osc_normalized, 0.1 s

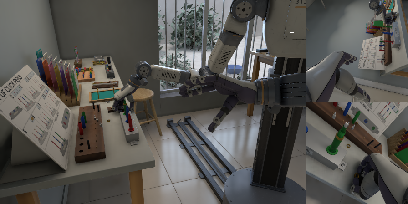R 250 -698 -4, 0 0 -100, 59 -81 0, 7, tips 17 31 107, 18 62 108, 6 44 74, -10 40 66, -22 39 60. L 563 -298 208, 48 -71 -52, 51 71 -49, 96, tips 15 12 123, 21 -106 124, 4 -106 125, -13 -107 122, -28 -104 102. Base. Camera 1085 -207 453, -85 -35 -39, -36 93 -4

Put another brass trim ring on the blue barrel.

[0.000, 0.000, 0.000, 0.000, 0.000, 0.000, 0.93, 0.000, 0.000, 0.000, 0.003, -0.021, -0.001, 0.000, 0.000, 0.000, 0.000, 0.000, 0.000, 0.000, 0.000, 0.000, 0.000, 0.000, 0.000, 0.000, 0.000, 0.000, -1.00, 0.000, 0.000, 0.000, 0.000, 0.000, 0.000, 0.000, 0.000, 0.000, 0.000, 0.000, 0.000, 0.000, 0.000, 0.000, 0.000, 0.000, 0.000]
